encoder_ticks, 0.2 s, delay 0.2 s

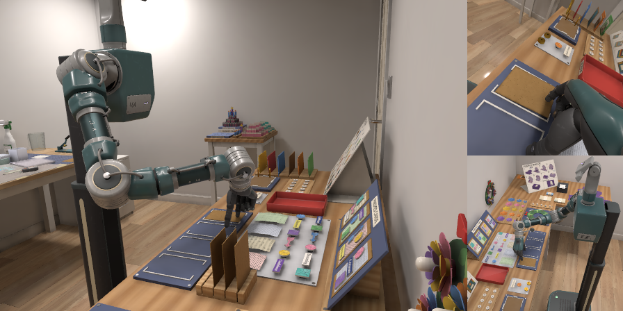R joints 29 26 -43 91 70 -82 -46, 429 -26 22, -21 -7 -97, 3 100 -8, 57, tips 15 -4 124, 15 93 126, 6 44 74, -10 40 66, -21 40 59. Torso joints 776. Base. Camera 740 -919 420, -31 93 -21, 95 31 -4
2375,2347,1558,3080,2839,1112,1521,57,15,-4,124,15,93,126,6,44,74,-10,40,66,-21,40,59,776,0,0,2048

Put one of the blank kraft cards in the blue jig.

2363,2355,1560,3095,2824,1121,1550,60,15,-4,124,15,98,125,6,44,74,-10,40,65,-22,40,59,776,0,0,2048
